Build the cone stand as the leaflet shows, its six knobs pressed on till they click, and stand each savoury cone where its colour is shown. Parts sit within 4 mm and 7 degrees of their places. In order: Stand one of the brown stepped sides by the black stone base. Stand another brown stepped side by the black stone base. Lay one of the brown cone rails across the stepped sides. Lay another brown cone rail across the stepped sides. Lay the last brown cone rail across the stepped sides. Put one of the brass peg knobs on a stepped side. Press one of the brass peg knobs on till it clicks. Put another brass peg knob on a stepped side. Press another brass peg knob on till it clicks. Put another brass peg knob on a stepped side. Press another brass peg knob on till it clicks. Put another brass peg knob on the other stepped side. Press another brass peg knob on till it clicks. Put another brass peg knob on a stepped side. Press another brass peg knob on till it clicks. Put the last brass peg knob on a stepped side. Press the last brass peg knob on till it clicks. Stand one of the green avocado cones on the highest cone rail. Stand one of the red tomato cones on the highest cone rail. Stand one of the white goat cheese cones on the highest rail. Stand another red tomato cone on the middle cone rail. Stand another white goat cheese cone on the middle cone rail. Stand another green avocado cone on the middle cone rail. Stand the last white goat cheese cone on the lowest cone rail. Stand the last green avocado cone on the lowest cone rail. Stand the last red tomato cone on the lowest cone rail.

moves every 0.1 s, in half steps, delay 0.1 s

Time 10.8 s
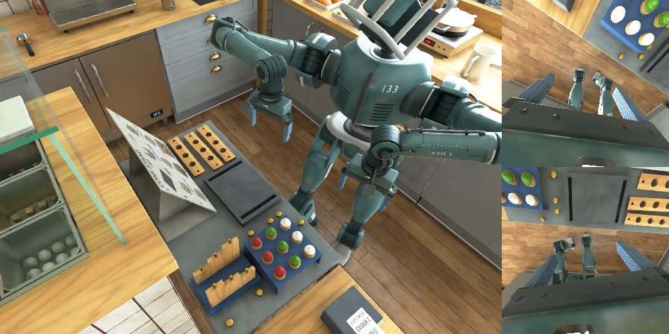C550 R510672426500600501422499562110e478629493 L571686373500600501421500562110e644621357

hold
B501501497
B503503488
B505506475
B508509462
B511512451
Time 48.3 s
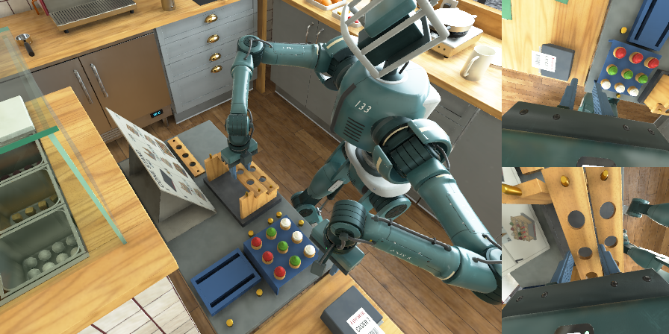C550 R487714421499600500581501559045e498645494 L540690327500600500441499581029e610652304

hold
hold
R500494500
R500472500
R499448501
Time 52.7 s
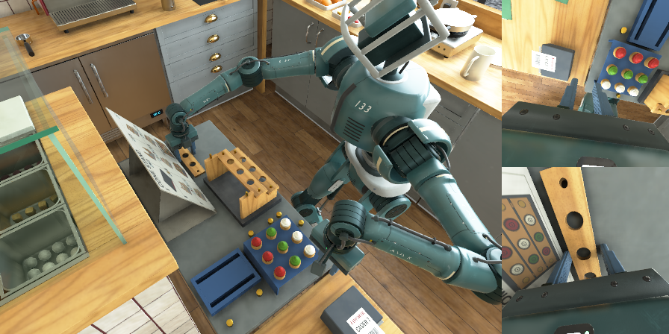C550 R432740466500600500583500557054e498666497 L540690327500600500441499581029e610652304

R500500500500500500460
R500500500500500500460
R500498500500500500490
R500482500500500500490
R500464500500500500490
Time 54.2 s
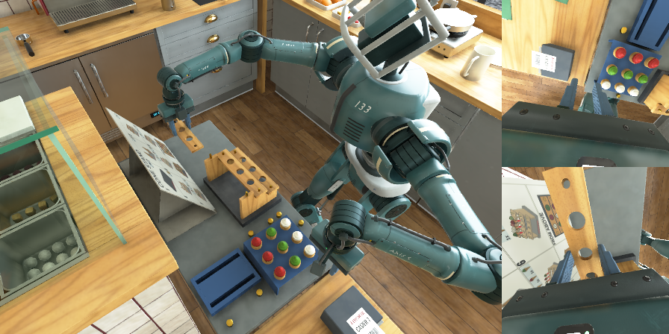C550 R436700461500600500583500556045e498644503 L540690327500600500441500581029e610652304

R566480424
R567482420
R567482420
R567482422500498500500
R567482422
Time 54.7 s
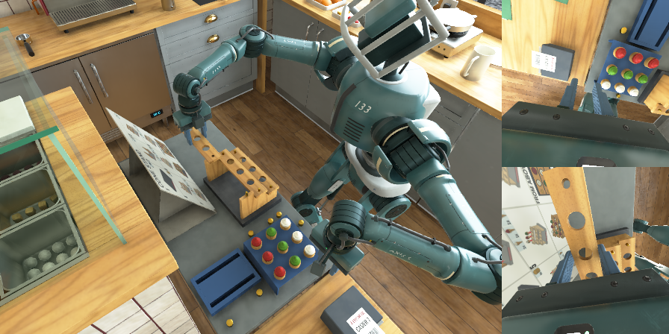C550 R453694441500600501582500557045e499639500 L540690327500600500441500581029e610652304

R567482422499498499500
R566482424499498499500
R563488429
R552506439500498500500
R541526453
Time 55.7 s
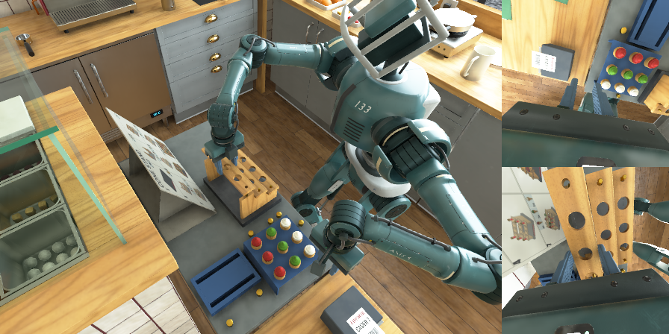C550 R477698413500600501581500559045e499639484 L540690327500600500441500581029e610652304

hold
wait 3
R500510503
R500520503e500502506
R500522503499500501500
R500516500
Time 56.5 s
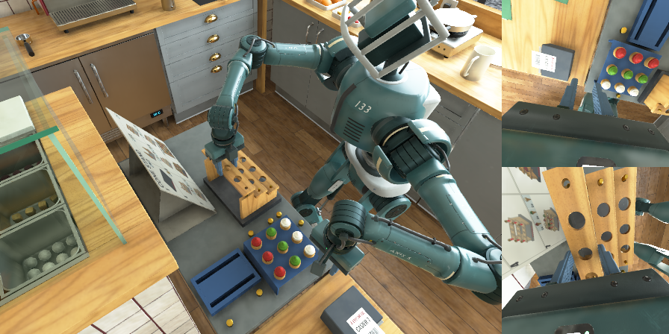C550 R476700414500600501581500559045e499640485 L540690327500600500441499581029e610652304

R500516500
R499516499
R500518500
R500520500
R500518500
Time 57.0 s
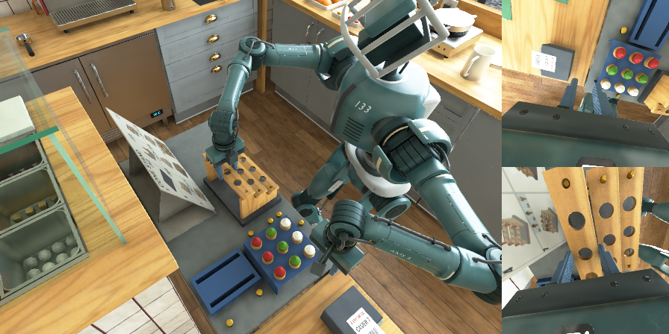C550 R476705414499600500581501559045e498642485 L540690327500600500441499581029e610652304

R500512500
hold
hold
R500502500500500500510
hold
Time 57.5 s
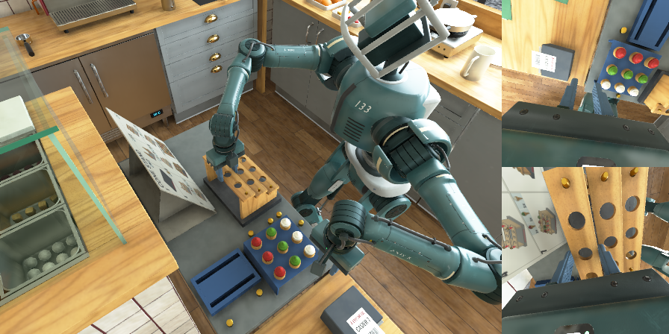C550 R476707414499600500581501559045e498643485 L540690327500600500441499581029e610652304

hold
hold
R500498500
R500478500
R500452500
R500424500
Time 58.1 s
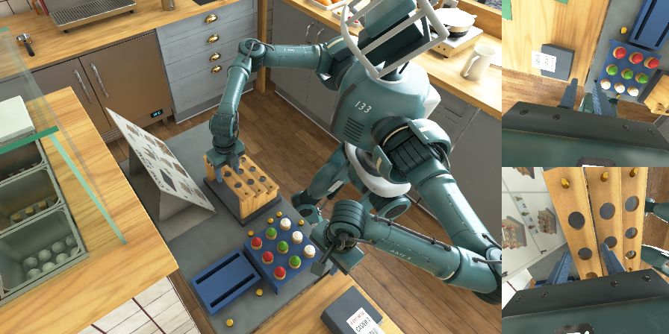C550 R476706414499600500581501559055e498642485 L540690327500600500441500581029e610652304

R500406500
R506406497
R517420492503498500500
R539462483504494502500
R560508473507492504500
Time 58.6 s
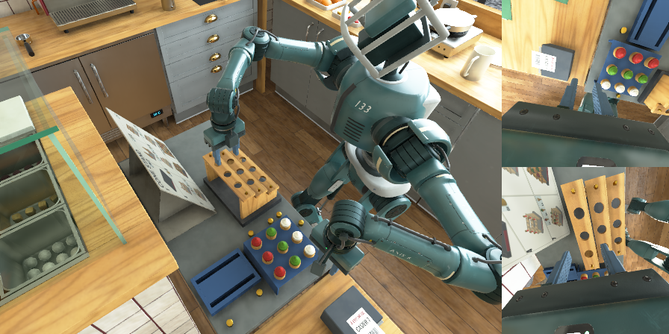C550 R478683413499600500581501559055e501632484 L540690327500600500441500581029e610652304

R572542468507492504500
R574556465507492504500e505504465
R577562465507490504500
R580562465508490506500
R580562465506490506500
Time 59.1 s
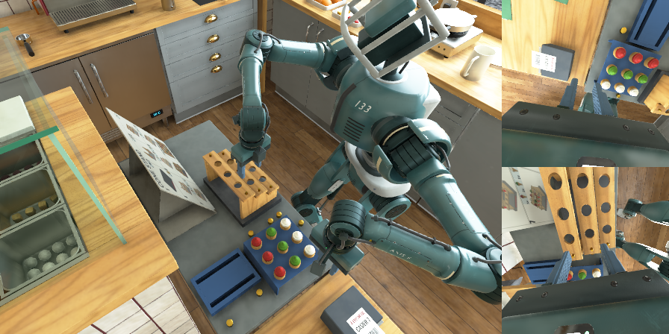C550 R496693404494600507576500566055e502632475 L540690327500600500441500581029e610652304

R577564465506490506500
R569572468506492506500
R557582473504494504500
R537592484501496501500
R517594492
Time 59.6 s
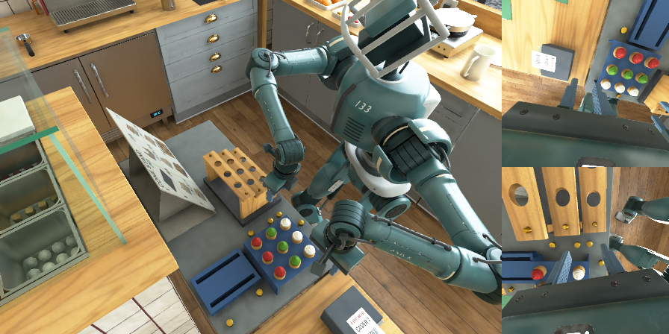C550 R515712395488599512570500571055e506639460 L540690327500600500441500581029e610652304

R506576497500500500500
R501554499
R500528500
R500510500
hold
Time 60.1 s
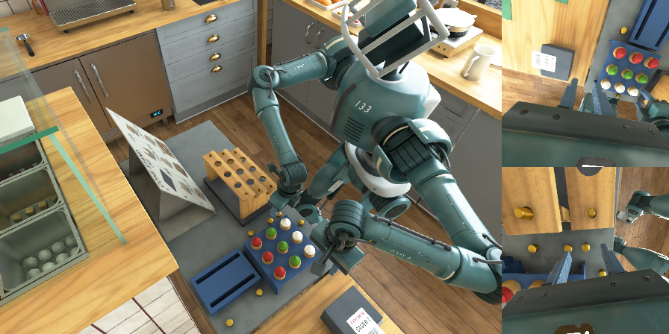C550 R518730395487598512570500572055e507649455 L540690327500600500441500581029e610652304

R500500500
hold
hold
hold
R500500500500500500474
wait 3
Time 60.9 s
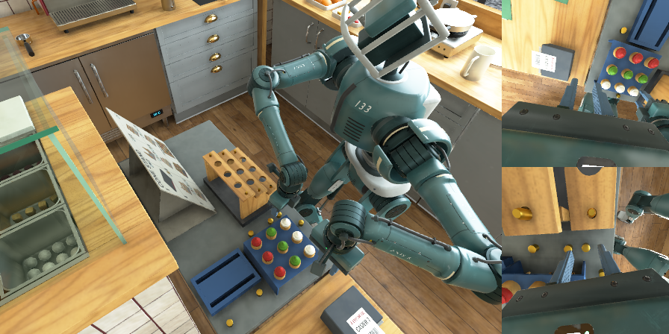C550 R518730395487598512570500572041e507649455 L540690327500600500441499581029e610652304

hold
hold
R500510500
R497530500
R497544500
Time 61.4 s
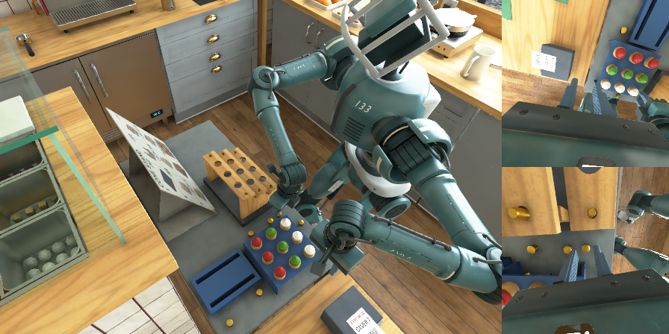C550 R518732395488598512570500572029e507649455 L540690327500600500441499581029e610652304

R497542500
R500530500
R500514500
hold
hold
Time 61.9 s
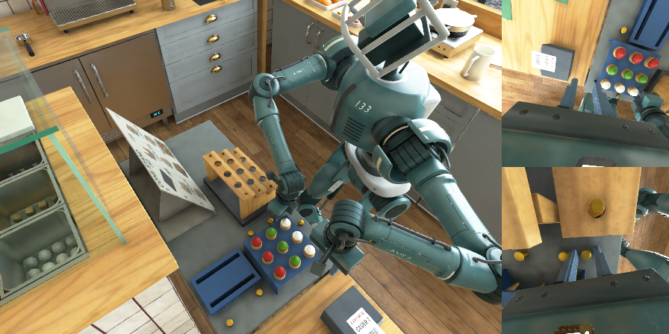C550 R517740395487598512570500572029e507654454 L540690327500600500441499581029e610652304

R500500500500500500471
hold
hold
hold
hold
hold
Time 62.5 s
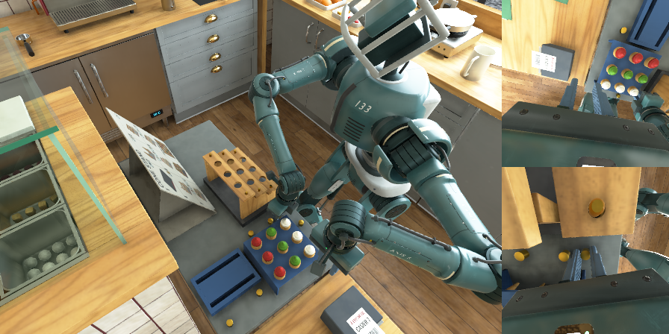C550 R517740395487598512570500572017e507654454 L540690327500600500441499581029e610652304

R500488500
R500464500
R500436500
R499410501
R496398504500498500500
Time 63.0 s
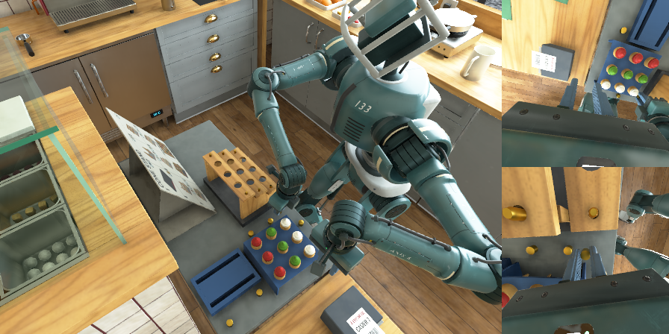C550 R517730395487598512570500572017e507650455 L540690327500600500441499581029e610652304

R491398508500494500500
R478408521503486500500
R461428540503474500500
R443450557500464500500
R429468568500456500500e478478590
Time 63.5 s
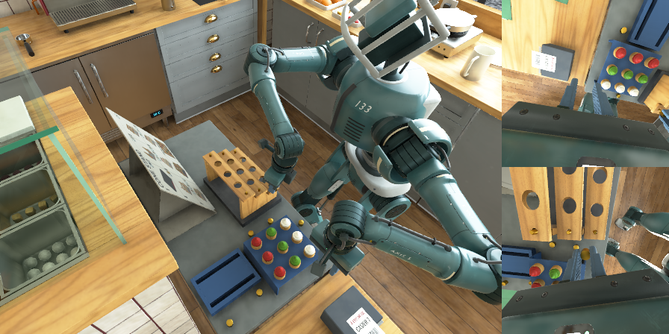C550 R511706401486598510558500581017e505636465 L540690327500600500441499581029e610652304

R423476573500452500500e482484594
R423478573500452500500
R425478575500452503500
R425478575500452503500
R423476573501452501500
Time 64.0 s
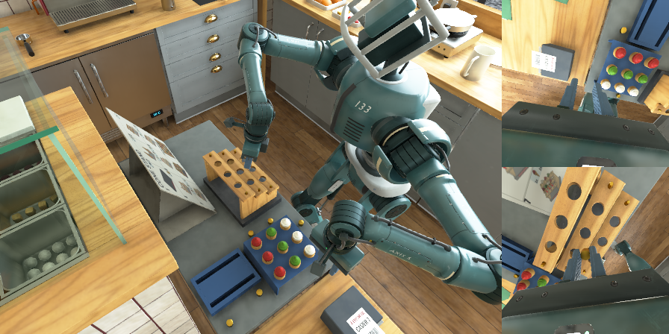C550 R491699421483598503517501598017e500633491 L540690327500600500441499581029e610652304

R425478572501452501500
R430482569501454501500
R441488559500460500500
R456502544500472500500
R475522523501484501500
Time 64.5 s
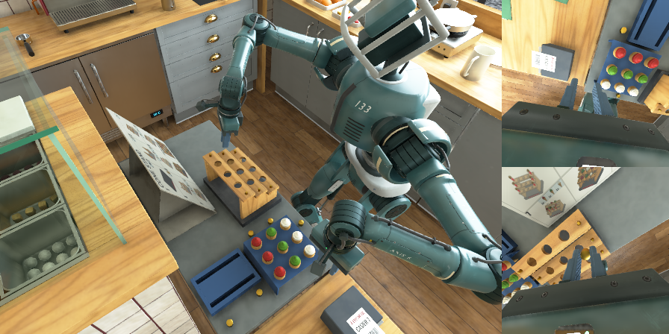C550 R473695439483599495477501597017e502636512 L540690327500600500441499581029e610652304

R490530510501492501500
R497518503
hold
hold
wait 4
R500528500e497504494
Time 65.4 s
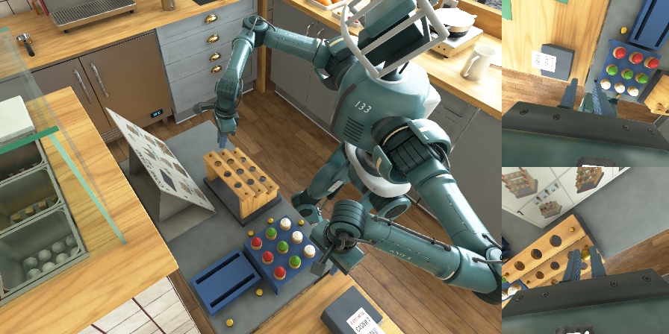C550 R471699441483598495472500596017e502639515 L540690327500600500441500581029e610652304

R503552500503500500500
R503546500
R500526500
R500518500
R501516501
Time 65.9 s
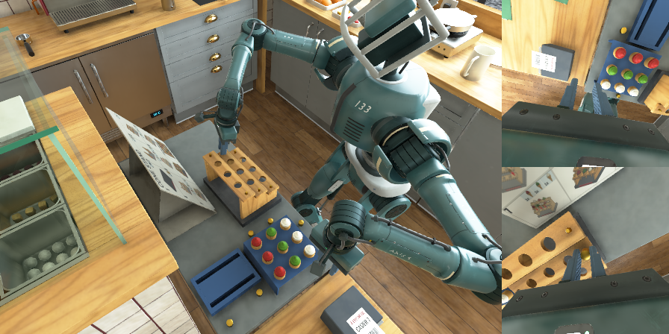C550 R471708441483598496472499596017e501641514 L540690327500600500441500581029e610652304

R500510500
hold
hold
R500500500500500500512
hold
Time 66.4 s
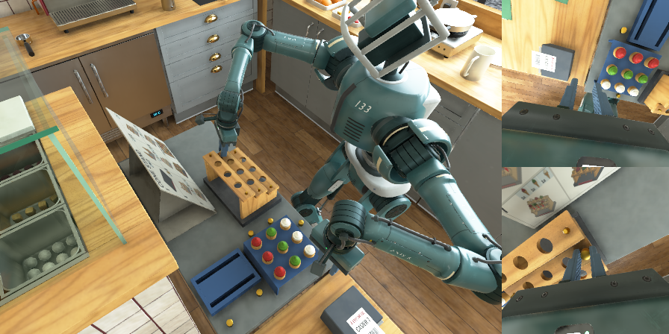C550 R471710441483598496472499596017e501642514 L540690327500600500441499581029e610652304

hold
hold
R500496500
R500482500
R500468503499500499500
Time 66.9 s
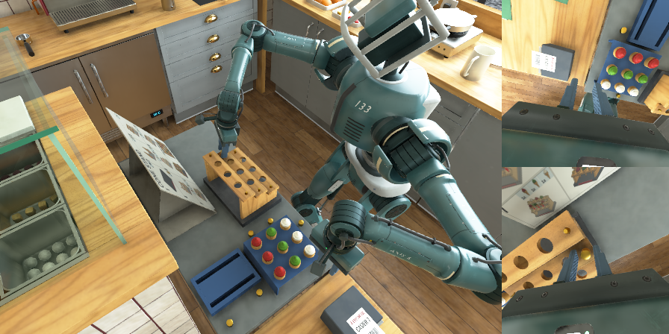C550 R471709441483599496472499596029e501642514 L540690327500600500441499581029e610652304

R498476510502500490500
R497494517505500482500
R497504520506500478500
R497504520505500479500
R497508511502500487500
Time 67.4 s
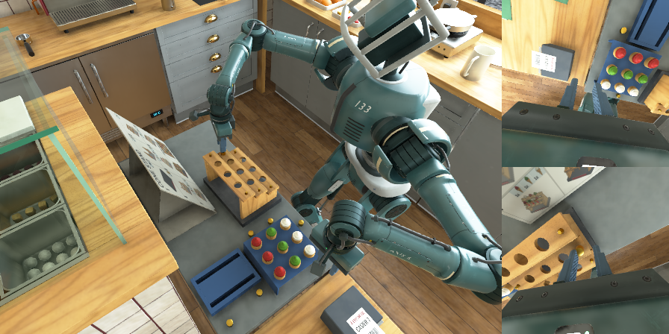C550 R471706445496600499472500596029e501642514 L540690327500600500441500581029e610652304

R498514504502500496500
R500512500
hold
hold
R499516501
R499526501
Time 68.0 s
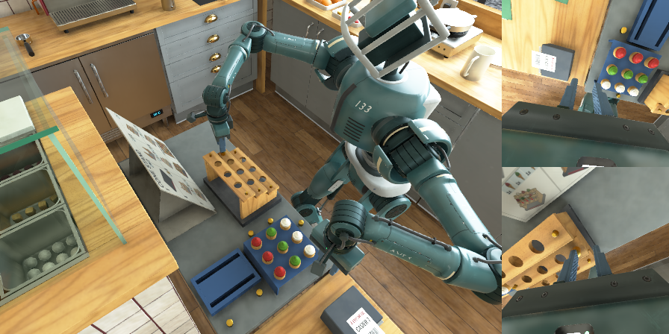C550 R470707446500600500472500596029e501643514 L540690327500600500441499581029e610652304

R499528501
hold
hold
R498502504
R498474504
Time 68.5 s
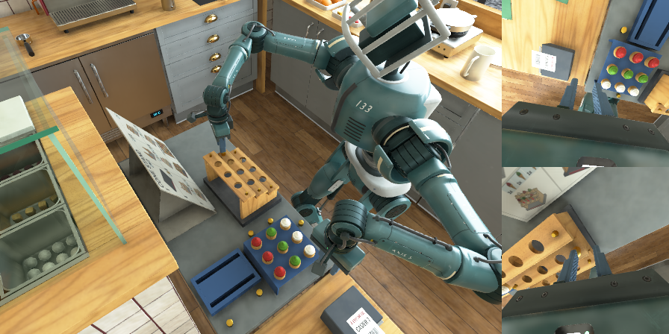C550 R471707445500600498472502596029e501644514 L541690327499600500441499581029e610652304

R500436500
R503408497501502501500
R513410490501510501500e509452492
R526430481500520500500e507456487
R545464466501532499500e503470480
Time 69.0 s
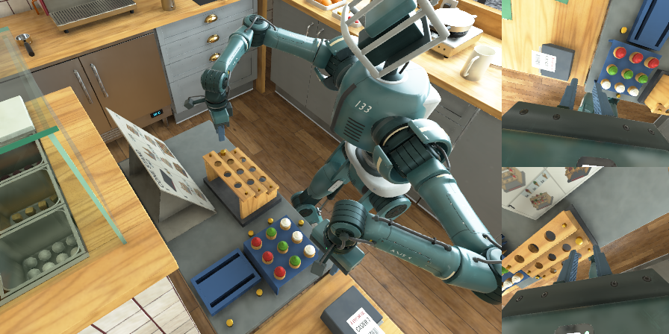C550 R471691445500600500475500597029e502636513 L540690327500600500441500581029e610652304

R561498453501546499500e498484472
R569522445500554500500e497490467
R574532438500558500500e494492459
R574534433500562500500e494490445
R568536430500564503500
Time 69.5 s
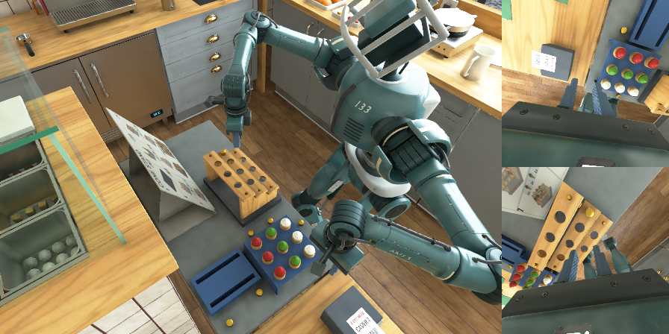C550 R487690432499600501517500598029e502631505 L540690327500600500441500581029e610652304

R560536424501564504500
R553536419504562504500
R543536415506562506500
R538536412507562507500
R532536412510562507500
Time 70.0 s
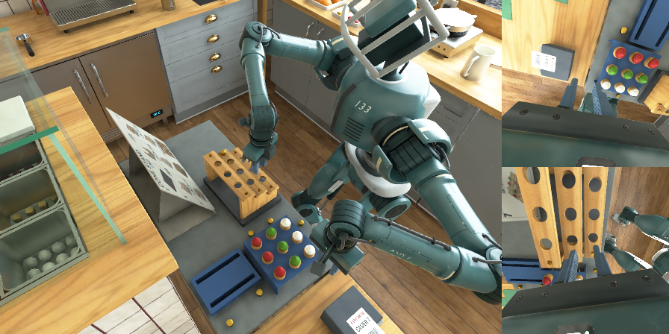C550 R502700411496600505569499572029e502629481 L540690327500600500441500581029e610652304

R529540414510558507500
R524556427508548506500
R518572444506538503500
R509584469503522500500
R503586489500508500500
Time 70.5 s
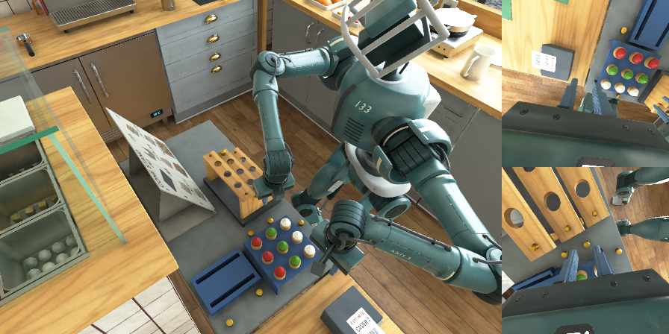C550 R510714390495599516595500531029e510638453 L540690327500600500441500581029e610652304

R500572497499502501500
R500550500e496540498
R500526500e496528501
hold
hold
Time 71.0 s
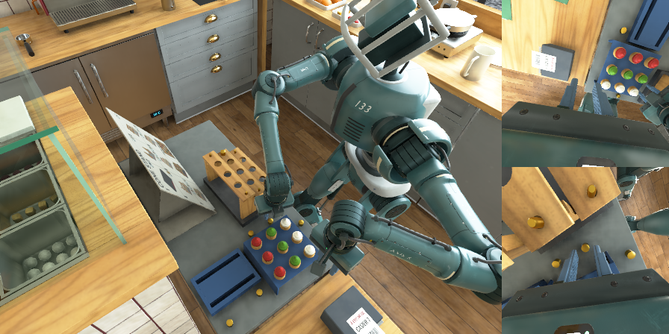C550 R510730389495599517596500528029e510649449 L540690327500600500441499581029e610652304

hold
hold
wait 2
R499524501
R499544501
R500546500e500538497
